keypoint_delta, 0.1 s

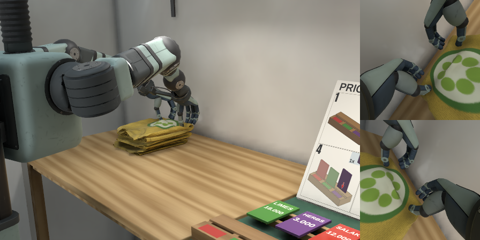R -3 396 1619, -8 99 12, 53 -6 85, 29, tips 13 19 104, 18 60 105, 3 60 105, -10 60 102. L -69 396 1708, 10 99 -8, -93 6 -37, 29, tips 13 -18 105, 17 -60 105, 3 -60 105, -11 -60 102. Base. Camera 465, -1 23 97, 100 5 0

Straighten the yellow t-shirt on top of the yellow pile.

R499500499506500506501499498t500500500i500501499m500500500r500500500 L497498500509501504501500500t500500500i500500500m500500500r500500500
